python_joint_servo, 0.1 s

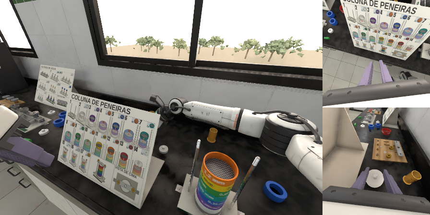R joints 84 22 -91 66 -78 38 -21, 673 18 967, 40 63 -67, 84 -54 0, 53. L joints 119 64 -84 129 -77 95 58, 388 231 1129, 35 -6 -93, -16 -99 0, 25. Torso joints 379. Base. Head -9 30. Camera 159 -14 1373, 86 -13 -50, -15 -99 0
right.servo_j([1.459, 0.386, -1.590, 1.160, -1.368, 0.663, -0.369])
right.gripper.move(0.053)
left.servo_j([2.072, 1.111, -1.463, 2.254, -1.353, 1.657, 1.009])
left.gripper.move(0.025)
torso.move(0.379)
base.move(0.000, 0.000, 0.000)
head.move(-0.151, 0.520)

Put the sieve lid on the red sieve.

right.servo_j([1.459, 0.383, -1.589, 1.155, -1.369, 0.664, -0.371])
right.gripper.move(0.049)
head.move(-0.152, 0.522)
